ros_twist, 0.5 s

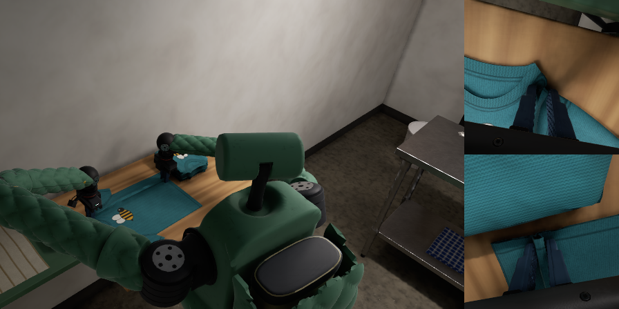R 831 -210 834, 0 0 -100, -99 -16 0, 15. L 768 173 834, 0 0 -100, 99 16 0, 15. Camera -486 617 2153, 59 -55 -59, -60 -79 13

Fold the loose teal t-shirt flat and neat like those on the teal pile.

right_twist: {linear: {x: 0.000, y: -0.001, z: 0.000}, angular: {x: 0.00, y: 0.00, z: 0.00}}
right_gripper: {position: 0.007}
left_twist: {linear: {x: 0.001, y: -0.001, z: 0.000}, angular: {x: 0.00, y: 0.00, z: 0.00}}
left_gripper: {position: 0.006}
